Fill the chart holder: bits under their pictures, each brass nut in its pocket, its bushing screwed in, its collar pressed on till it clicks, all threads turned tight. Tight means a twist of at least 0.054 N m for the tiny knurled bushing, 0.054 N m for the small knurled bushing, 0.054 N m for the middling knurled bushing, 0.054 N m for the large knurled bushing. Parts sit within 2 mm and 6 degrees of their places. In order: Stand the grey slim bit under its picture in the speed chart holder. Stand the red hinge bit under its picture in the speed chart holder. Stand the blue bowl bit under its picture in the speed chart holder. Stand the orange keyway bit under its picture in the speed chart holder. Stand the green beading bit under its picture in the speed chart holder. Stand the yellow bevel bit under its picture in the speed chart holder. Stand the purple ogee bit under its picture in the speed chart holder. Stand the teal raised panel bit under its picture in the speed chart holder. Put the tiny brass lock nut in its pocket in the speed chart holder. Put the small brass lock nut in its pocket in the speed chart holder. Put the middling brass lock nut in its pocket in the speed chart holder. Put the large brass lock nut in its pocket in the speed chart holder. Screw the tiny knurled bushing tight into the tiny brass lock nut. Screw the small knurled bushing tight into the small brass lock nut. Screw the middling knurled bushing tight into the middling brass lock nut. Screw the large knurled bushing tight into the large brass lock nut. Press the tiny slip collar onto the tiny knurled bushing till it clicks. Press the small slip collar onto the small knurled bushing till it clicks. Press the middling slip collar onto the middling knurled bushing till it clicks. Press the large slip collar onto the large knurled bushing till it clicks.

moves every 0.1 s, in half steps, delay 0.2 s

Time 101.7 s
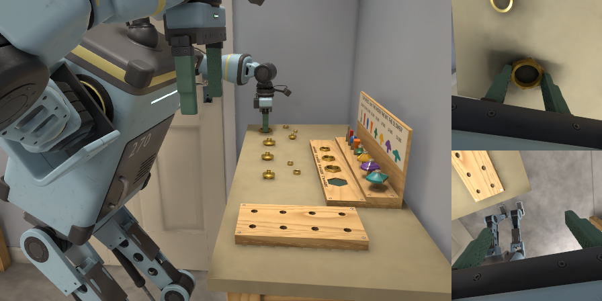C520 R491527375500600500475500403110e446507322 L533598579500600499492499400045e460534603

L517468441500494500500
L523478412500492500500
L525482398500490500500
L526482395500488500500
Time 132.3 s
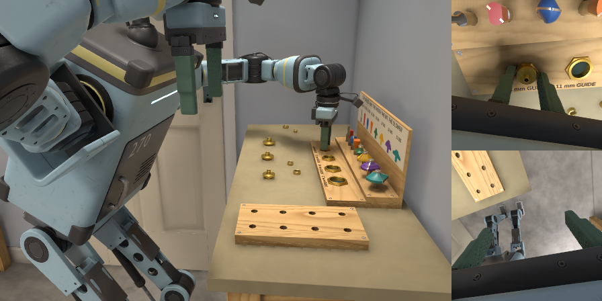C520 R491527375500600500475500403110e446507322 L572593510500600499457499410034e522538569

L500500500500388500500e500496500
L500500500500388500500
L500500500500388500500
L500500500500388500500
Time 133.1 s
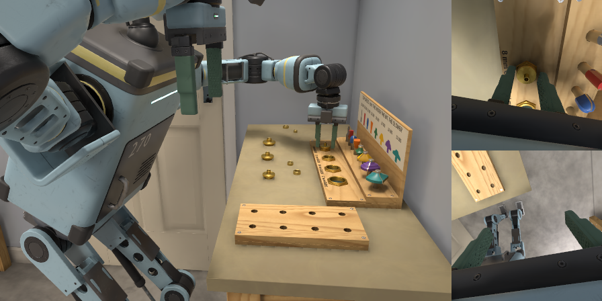C520 R491527375500600500475500403110e446507322 L572593510499600499597500476034e522538568

L500500500500456500500
hold
hold
L500500500500502500489
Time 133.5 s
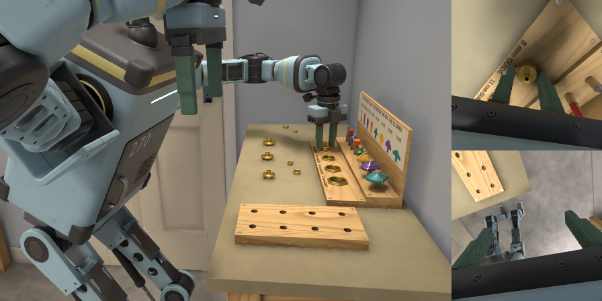C520 R491527375500600500475500403110e446507322 L572592510500600499594500534034e522539568

hold
hold
hold
L500500500500508500493
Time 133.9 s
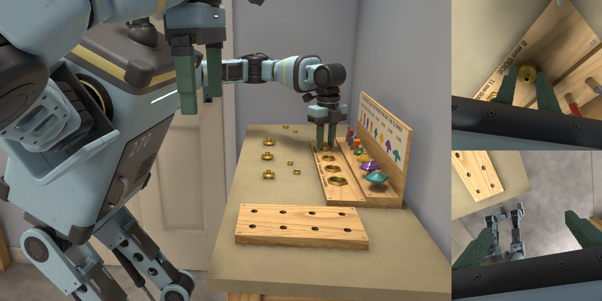C520 R491527375500600500475500403110e446507322 L572592510500600499594501535028e522539569

L500500500500546500504e500494500
L500500500500588500500
L500500500500608500500
L500500500500610500500e502498499
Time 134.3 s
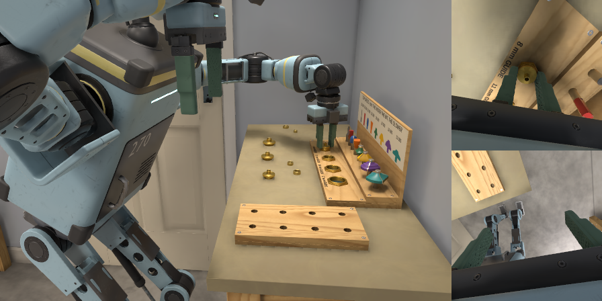C520 R491527375500600500475500403110e446507322 L572592510500600499599500513028e522538568

L500500500500610500500
L500500500500612500500
L501500502500614500500e500498500
L503500500500612500500
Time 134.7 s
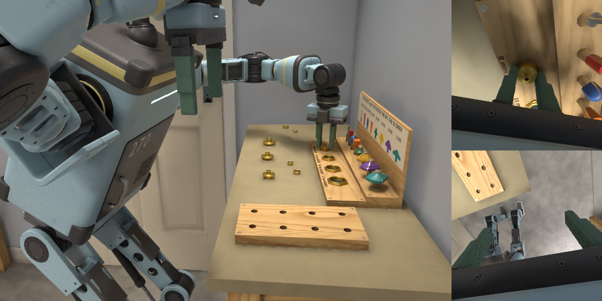C520 R491527375500600500475500403110e446507322 L572592510500600499577499436028e522538569

L502500499500612500500
L502502499500612500500e500498500
L502502499500612500500
L502502499500612500500
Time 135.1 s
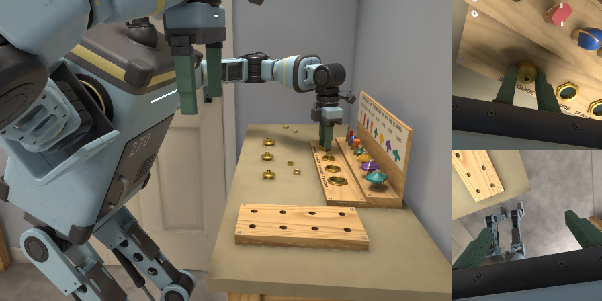C520 R491527375500600500475500403110e446507322 L572592510500600499504499400028e522538569

L502502499500612500500
L502502499500612500500e500496500
L502502499500612500500
L502502499500612500500
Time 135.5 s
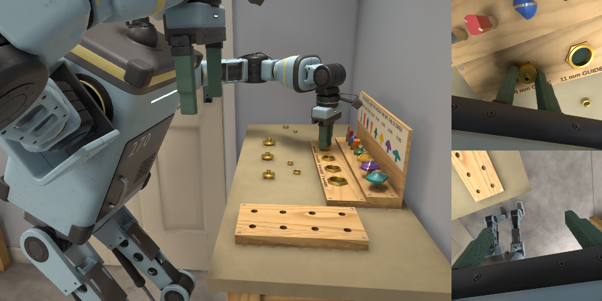C520 R491527375500600500475500403110e446507322 L572592510500600499429499430028e522538569

L502502499500612500500
L502502499500612500500e500496500
L502502499500610500500
L502502499500612500500
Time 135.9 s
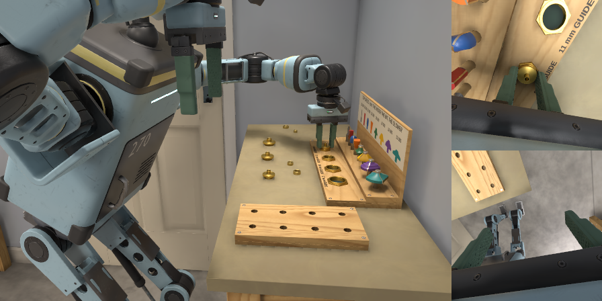C520 R491527375500600500475500403110e446507322 L572592510500600499400499495028e522538569

L500502500500614500500
L499502498500614500500e500496500
L500502500500612500500
L500502500500612500500
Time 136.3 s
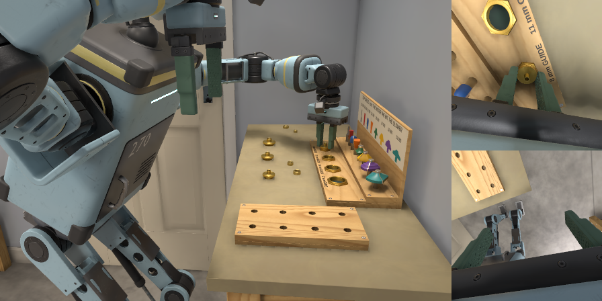C520 R491527375500600500475500403110e446507322 L572593510500600499437500577028e522538568

L500502500498612501500
L500502500498612501500e502496499
L500502500500612500500
L500502500500604500500
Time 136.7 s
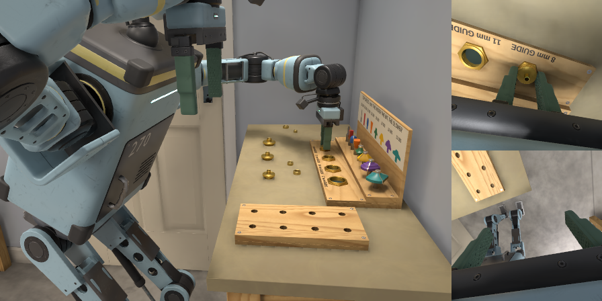C520 R491527375500600500475500403110e446507322 L572593510500600499515501599028e522538569

L500502500500566500500
L500502500500524500500
hold
hold
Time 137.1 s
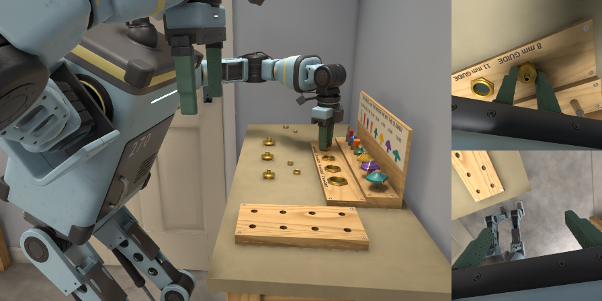C520 R491527375500600500475500403110e446507322 L572593510500600499567501574028e522538569

L500502500500500500510
L500502500500500500506
hold
hold
L500498500500492500500
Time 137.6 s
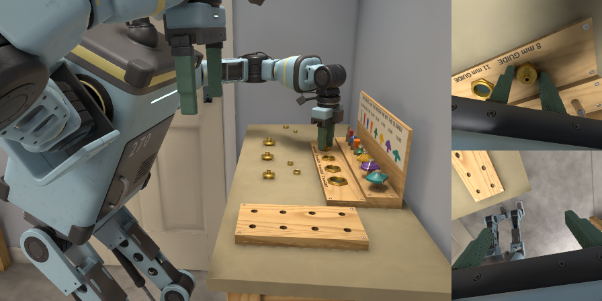C520 R491527375500600500475500403110e446507322 L572593510500600499568501573037e522538569

L500498500500456500500
L500500500500420500500e500496500
L500500500500402500500
L500500500500396500500
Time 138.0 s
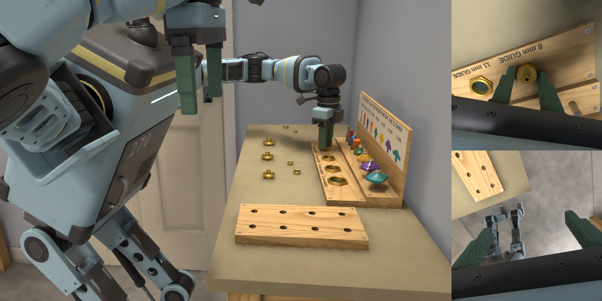C520 R491527375500600500475500403110e446507322 L572593510500600499564501577034e522538569

L500500500502396499500
L500500500502398499500e500496500
L500500500500398500500
L500500500500396500500
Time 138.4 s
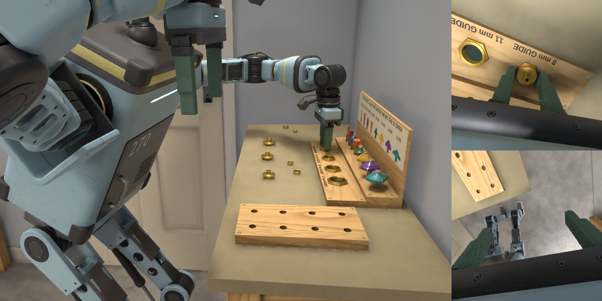C520 R491527375500600500475500403110e446507322 L572593510500600499487501599034e522538568

L500500500500396500500e502498499
L500500500499398498500
L500498500500398500500
L500498500500396500500
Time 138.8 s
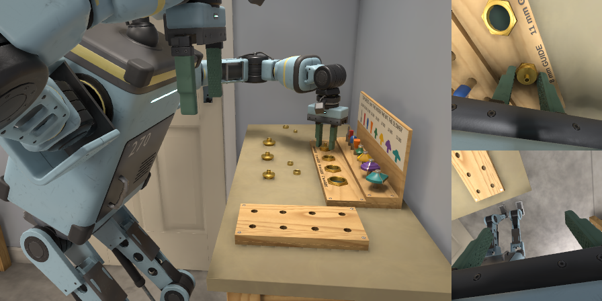C520 R491527375500600500475500403110e446507322 L572593510500600499422500563034e522538568

L500500500500396500500e500496500
L500502500500398500500
L500500500500398500500
L500500500500398500500
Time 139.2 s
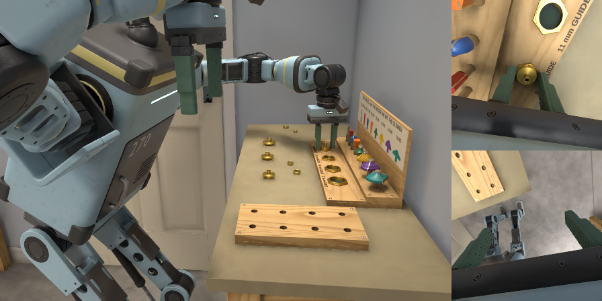C520 R491527375500600500475500403110e446507322 L572593510500600499400500500034e522538569

L500500500500398500500e500496500
L500500500500398500500
L500500500500396500500
L500502500500396500500
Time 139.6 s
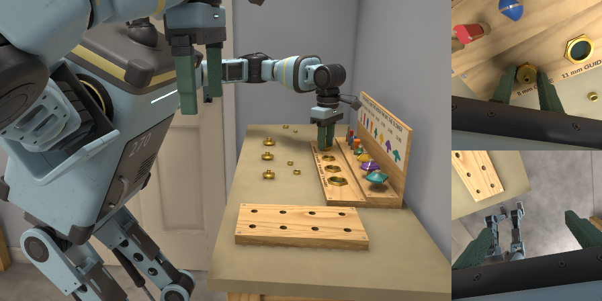C520 R491527375500600500475500403110e446507322 L572593510500600499434499425034e522538569

L500500500500396500500e502498499
L500498500500404500500
L500498500500440500500
L500500500500478500500
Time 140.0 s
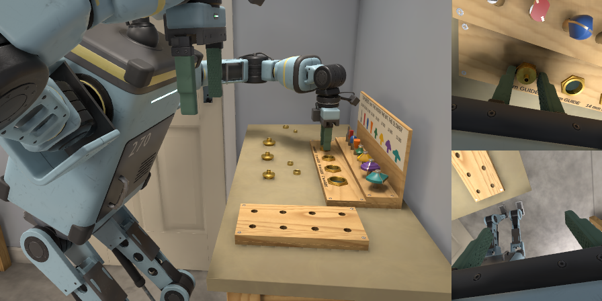C520 R491527375500600500475500403110e446507322 L572593510500600499505499400034e522538569

hold
hold
L500500500500502500489
hold
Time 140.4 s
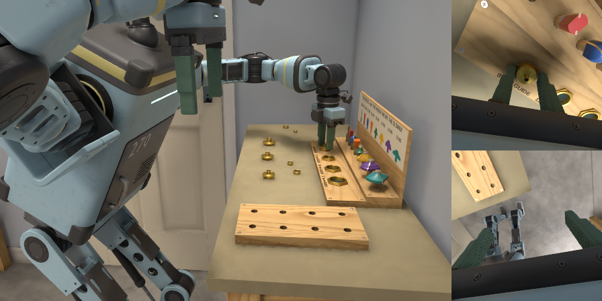C520 R491527375500600500475500403110e446507322 L572593510500600499532499405034e522538569

L500500500500500500500
hold
L500500500500506500500
L500500500500542500493
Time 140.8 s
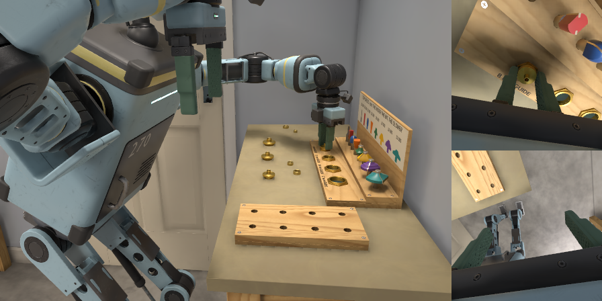C520 R491527375500600500475500403110e446507322 L572593510500600499531499405027e522538569

L500500500500582500504
L500500500500602500500e500494500
L500500500500604500500
L500500500500604500500
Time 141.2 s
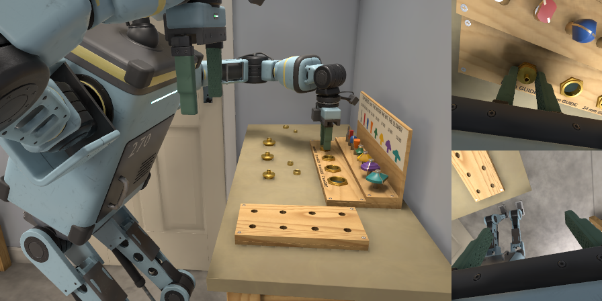C520 R491527375500600500475500403110e446507322 L572593510500600499491499400027e522538569

L500502500500604500500
L500502500500604500500e500496500
L500500500500604500500
L500500500500604500500
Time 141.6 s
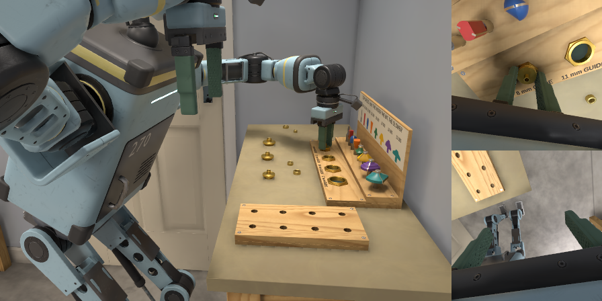C520 R491527375500600500475500403110e446507322 L572593510500600499424499435027e522538569

L500502500501600502500
L500502500500588500500
L500502500500574500500e502496499
L500502500500568500500
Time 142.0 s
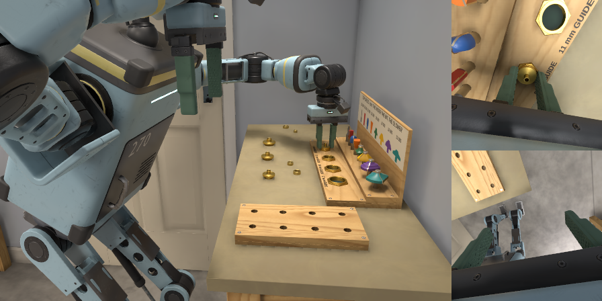C520 R491527375500600500475500403110e446507322 L572593510500600499400500504027e522538569

L500500500500566500500
L500500500500566500500
L500500500500566500500
L502502499500568500500
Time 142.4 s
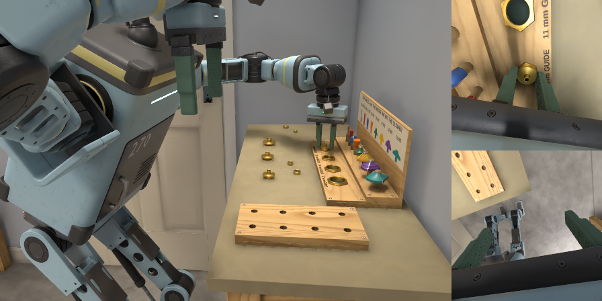C520 R491527375500600500475500403110e446507322 L572593510500600499414501551028e522538569

L502502499500568500500e500494500
L502502499500568500500
L502500499500562500500
L502500499500540500500
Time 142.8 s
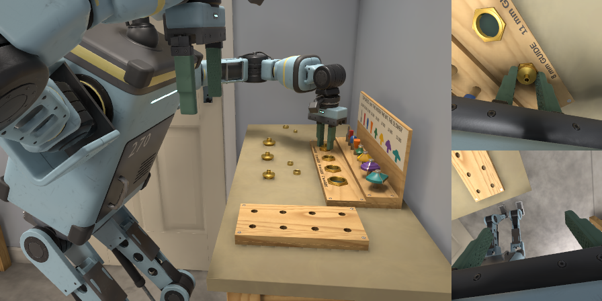C520 R491527375500600500475500403110e446507322 L572593510500600499448501586028e522538569

hold
hold
hold
L500500500500502500510
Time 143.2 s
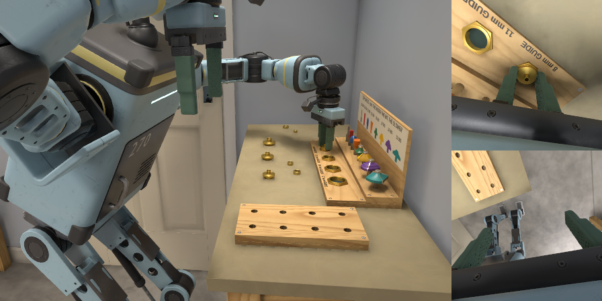C520 R491527375500600500475500403110e446507322 L572593510500600499470501595027e522538569

hold
L500500500500500500500
hold
L499488498500498500500
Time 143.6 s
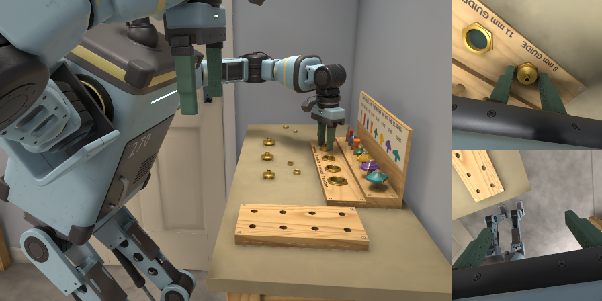C520 R491527375500600500475500403110e446507322 L572593510500600499471501596037e522538569

L494468495500496500500
L478462479500488500500
L452474461500476500500
L437488447500468500509e504490495
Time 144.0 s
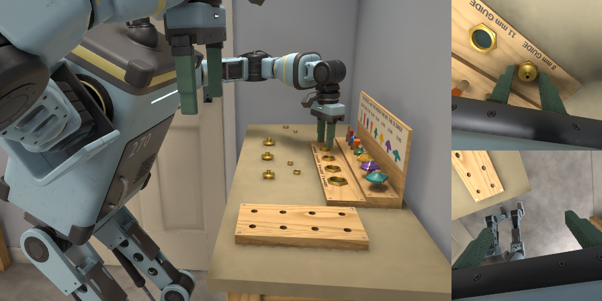C520 R491527375500600500475500403110e446507322 L571589509500600499468501595037e522537569

L431492441500464500500
L431494441500464500500
L431498441500462500500
L431500441500462500500
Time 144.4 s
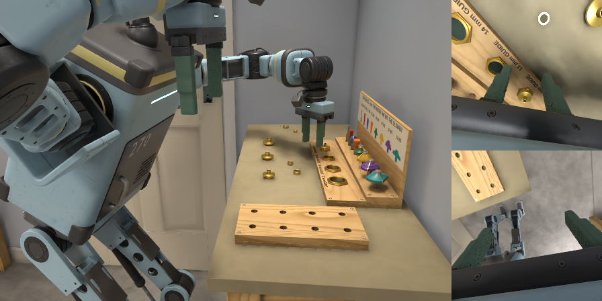C520 R491527375500600500475500403110e446507322 L557586498500600499446501584046e523535567

L431498441498464501500
L431498441498464501500e520492463
L431500441501462502500
L431500441501462502500
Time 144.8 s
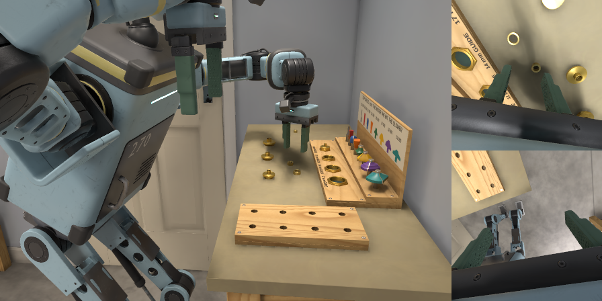C520 R491527375500600500475500403110e446507322 L542585486500600499426501567046e526535562

L432500443498464501500
L443506452498470501500
L459518468500480500500
L478520484500488500500
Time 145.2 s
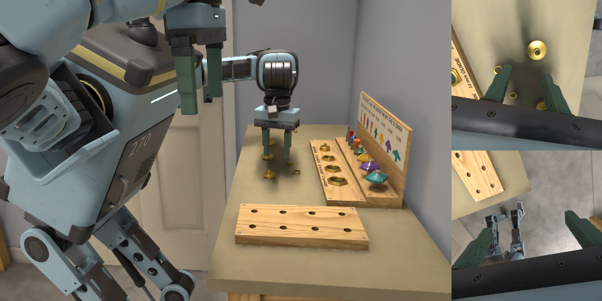C520 R491527375500600500475500403110e446507322 L527585474500600500411500545046e532534552

L494510495
hold
hold
hold
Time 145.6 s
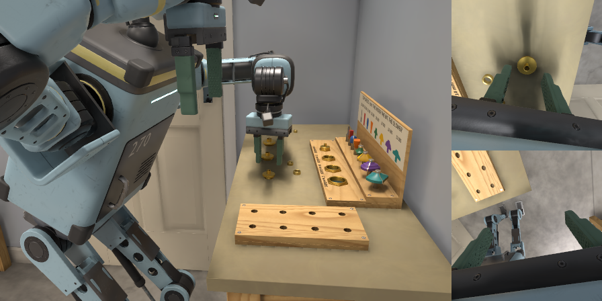C520 R491527375500600500475500403110e446507322 L523588470500600500407500538046e534536546

L500504500500490500500
L500510500500478500500e500498500
L500514500500472500500
L502516499500472500500
L500524500500476500500
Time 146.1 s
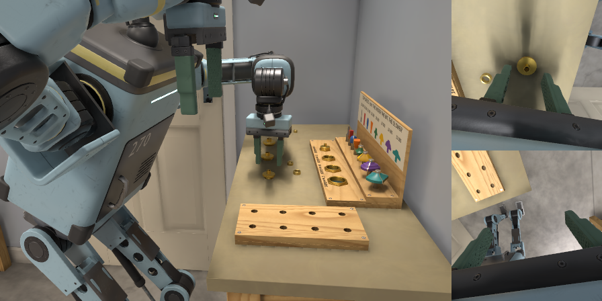C520 R491527375500600500475500403110e446507322 L523590470500600500405500530046e534536547

L500528500500484500500
L500530500500492500500
L500526500
L498516501
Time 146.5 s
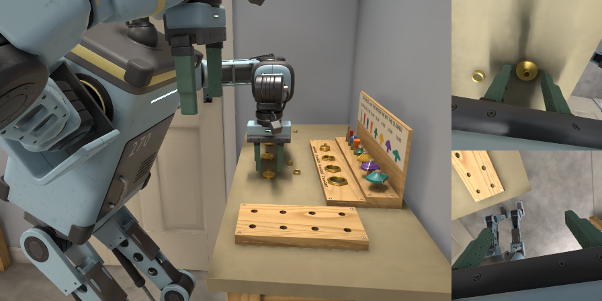C520 R491527375500600500475500403110e446507322 L523593470499600500401499514046e533538546

L500506500
hold
hold
L500500500500500500460
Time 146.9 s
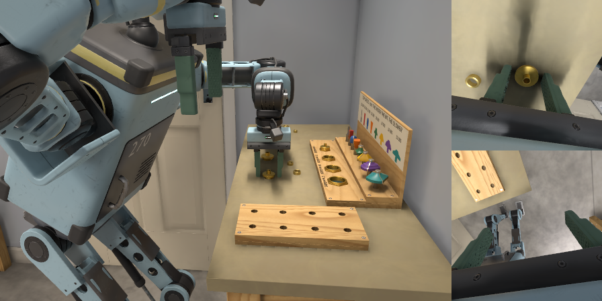C520 R491527375500600500475500403110e446507322 L523598470500600500401500512046e533540546

L500500500500500500460
L500500500500500500462
hold
hold
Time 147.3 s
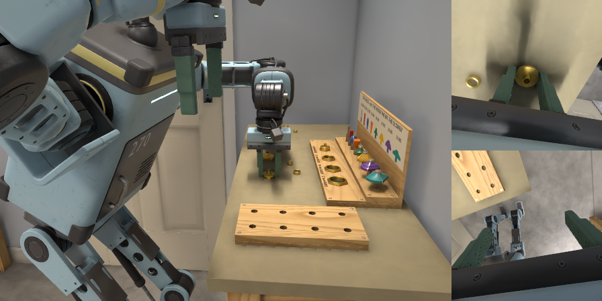C520 R491527375500600500475500403110e446507322 L523598470500600500401500512033e533540546

hold
L507482503500492500500
L513466505500484500500
L524468510500474500500
L530480515500466500500
L537484518500462500500
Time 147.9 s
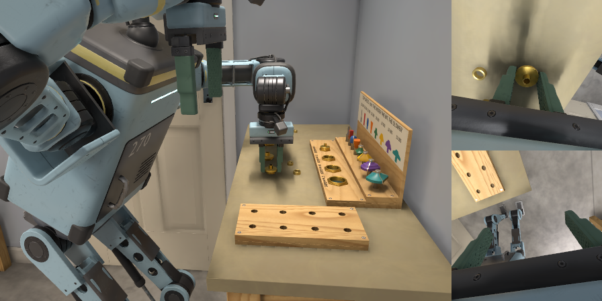C520 R491527375500600500475500403110e446507322 L525594471500600500400500505032e533539547

L537486518500462500500e494486519
L536488516500464500500
L536490516500464500500
L535490514500462500500
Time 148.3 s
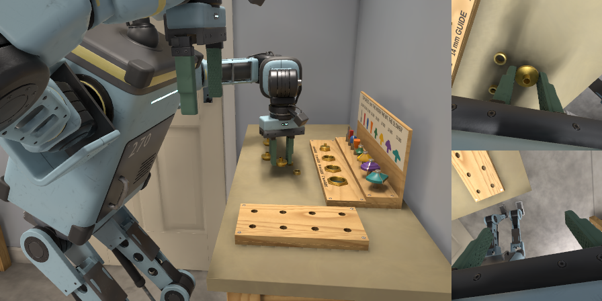C520 R491527375500600500475500403110e446507322 L533590474499600500403499477032e532536551

L534492517500462500500
L534492517499464498500
L536492516499462498500
L536494516502462499500
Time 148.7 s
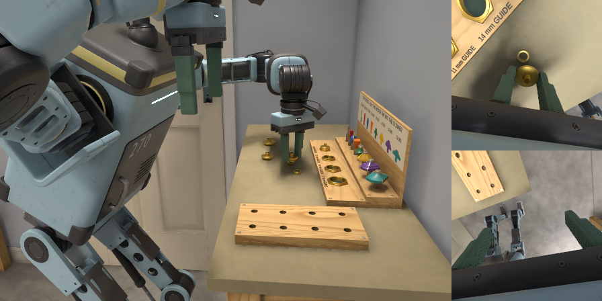C520 R491527375500600500475500403110e446507322 L541588478499600499413499451032e531536554

L534496517502462499500
L536496516500464500500e496492508
L536496516500462500500e496492508
L535496514500462500500e498494504
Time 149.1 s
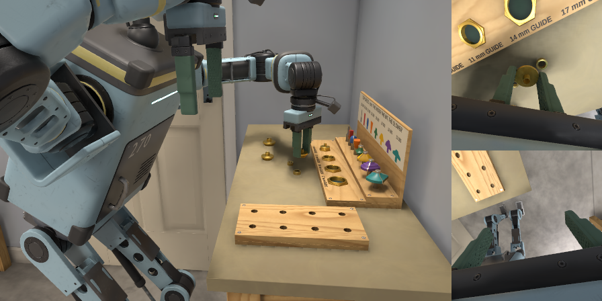C520 R491527375500600500475500403110e446507322 L548587481500600499430499428032e530535556

L533500516500464500500
L536498516500464500500
L536498516500462500500
L536498516499462498500
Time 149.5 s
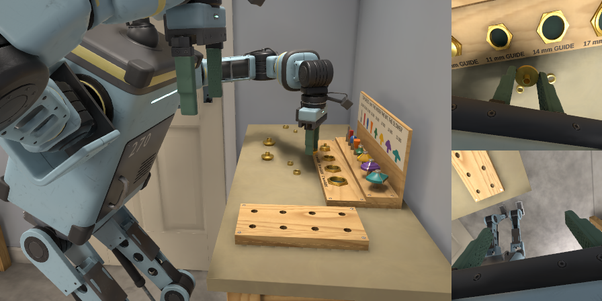C520 R491527375500600500475500403110e446507322 L556587484499600499453499412032e529534557

L534500517500462497500
L534500517502464499500
L533502516500464500500
L528510512500470500500
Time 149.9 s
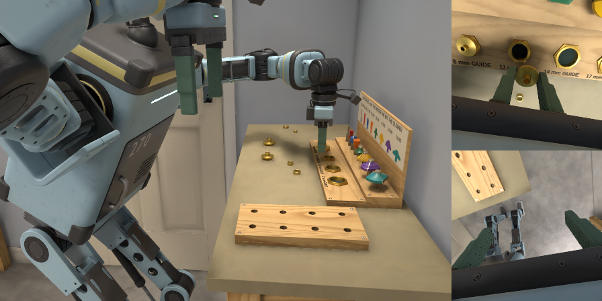C520 R491527375500600500475500403110e446507322 L564586488500600499480499402032e529535557

L519520509500480500500
L510516503500490500500
hold
L500500500
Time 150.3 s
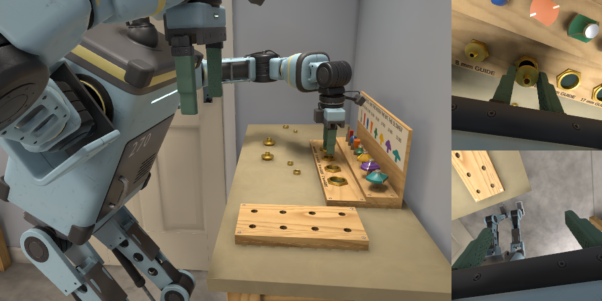C520 R491527375500600500475500403110e446507322 L569589490500600499498499400032e530536556

hold
hold
L500508500e500496500
L500516500
L500514500
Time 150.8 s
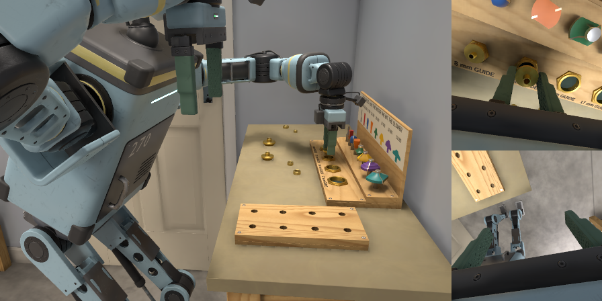C520 R491527375500600500475500403110e446507322 L569590490500600499500499400032e530536556

L500510500500508500500
L500506500500544500500
L500502500500584500500
L500502500500604500500e500498500
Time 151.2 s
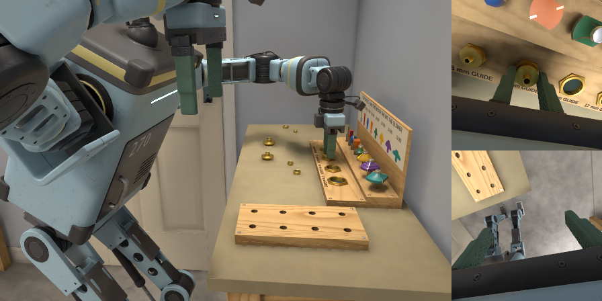C520 R491527375500600500475500403110e446507322 L569592490500600499497499400032e530537556

L500502500500608500500
L500502500500608500500
L500502500500610500500
L500502500500610500500e500496500
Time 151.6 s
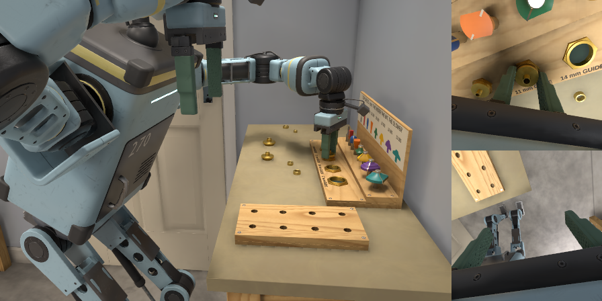C520 R491527375500600500475500403110e446507322 L569592490500600499434499425032e530537556

L500502500500610500500
L500502500500610500500
L500502500500610500500
L500502500500608500500e500496500
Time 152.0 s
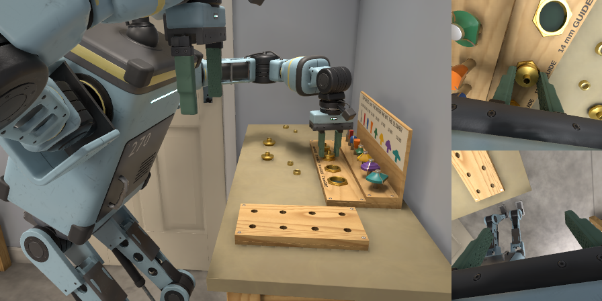C520 R491527375500600500475500403110e446507322 L569592490500600499400500507032e529537556

L500502500500608500500
L500502500500608500500
L500502500500610500500
L500502500500610500500e502496499
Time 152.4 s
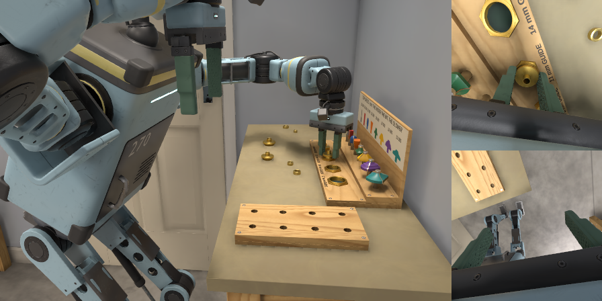C520 R491527375500600500475500403110e446507322 L569593490500600499436501577032e529537556

L500502500500608500500
L500502500500608500500
L500502500501608502500
L500502500501610502500e500498497
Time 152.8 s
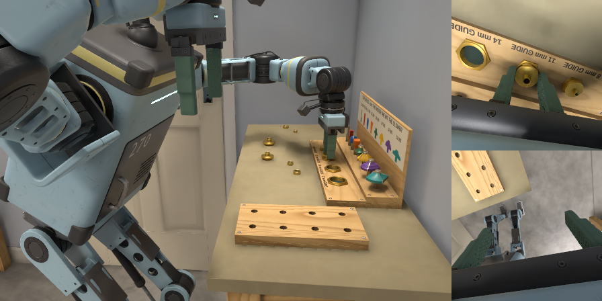C520 R491527375500600500475500403110e446507322 L569593490500600499512501599032e530537556

L500502500500602500500
L500502500500564500500
hold
L500502500500504500500
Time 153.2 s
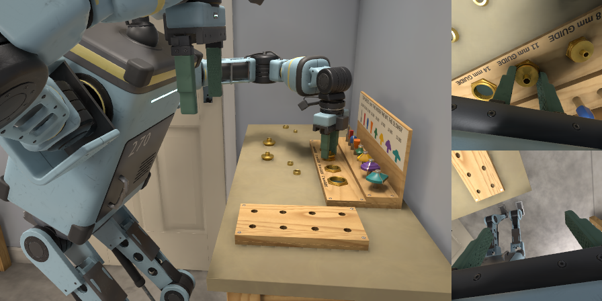C520 R491527375500600500475500403110e446507322 L569593490500600499576501565032e530537556

hold
L500502500500500500510
L500502500500498500507
hold
